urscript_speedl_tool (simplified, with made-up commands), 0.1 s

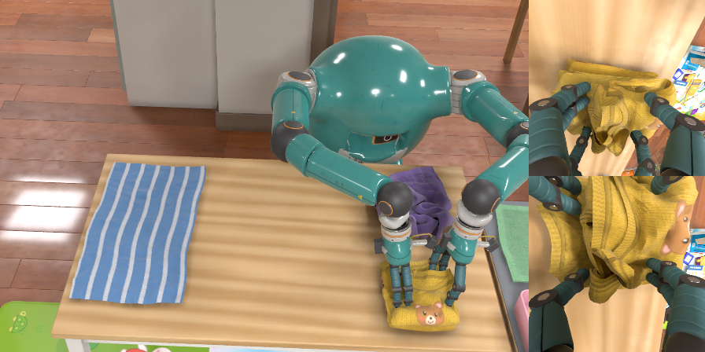R 313 1161 908, 16 98 -13, 0 -14 -99, 81, tips 0 -48 146, 12 49 146, -12 50 146. L 412 1157 907, -15 97 -17, 6 -16 -99, 77, tips 0 48 145, 12 -44 147, -12 -48 146. Base. Camera 1993, 1 68 73, 100 -2 0

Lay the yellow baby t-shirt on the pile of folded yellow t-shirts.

right: speedl(in_tool([-0.001, -0.012, -0.003, 0.08, 0.00, 0.01]), a=5)
right: rq_move(78)
right: set_thumb([0.000, 0.000, 0.000])
right: set_index([0.000, -0.015, 0.006])
right: set_middle([0.000, -0.020, 0.004])
left: speedl(in_tool([-0.001, -0.013, -0.002, 0.16, -0.01, -0.03]), a=5)
left: rq_move(94)
left: set_thumb([0.000, 0.000, 0.000])
left: set_index([0.000, 0.000, 0.000])
left: set_middle([0.000, 0.000, 0.000])
set_base([0.000, 0.000, 0.00])
